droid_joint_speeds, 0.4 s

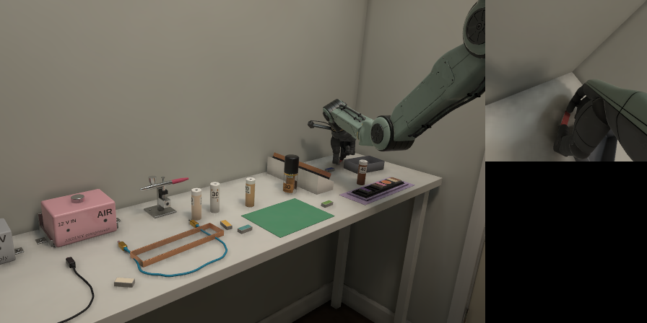R joints 39 41 55 -32 -73 49, 584 -530 790, -8 -3 -100, 6 -100 2, 18, tips 23 30 129, 23 81 131, 8 53 85, -13 49 75. Torso joints 587. Base. Camera 14 966 1280, 55 -78 -31, -81 -58 3

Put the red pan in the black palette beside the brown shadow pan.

[-0.01, -0.26, 0.70, 0.10, -0.12, -0.24, 0.97, 0.000, 0.000, 0.000, 0.000, 0.000, 0.000, 0.000, 0.000, -0.011, 0.000, 0.001, -0.008, 0.000, 0.000, 0.000, 0.000]
